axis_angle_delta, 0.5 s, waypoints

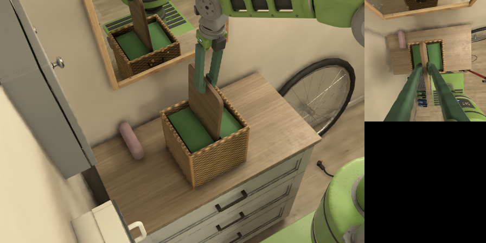R 599 263 436, 11 6 -99, 4 -100 -6, 13. Camera -107 649 1307, 56 -23 -80, -47 -88 -8

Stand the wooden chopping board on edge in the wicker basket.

position: 2.1 0.0 -14.1; rotation: -0.01 1.00 -0.01 5.8; gripper: 0.0
